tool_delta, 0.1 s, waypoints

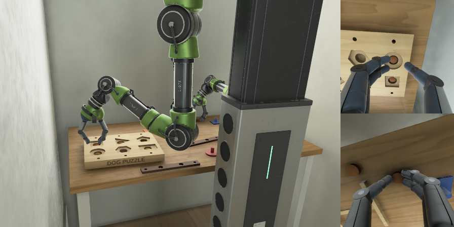R 193 545 1598, 0 100 0, 98 0 19, 19, tips 0 -19 145, 12 17 146, -12 17 146. L -298 461 1036, 0 100 0, -96 0 -26, 30, tips 0 24 146, 12 -23 146, -12 -23 147. Base. Camera 563, 1 31 95, 100 -4 0

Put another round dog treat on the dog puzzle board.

R494492478500499500485t500509497i500494499m500494499 L524510499500500507501t500501499i500500500m500500500 B500500500
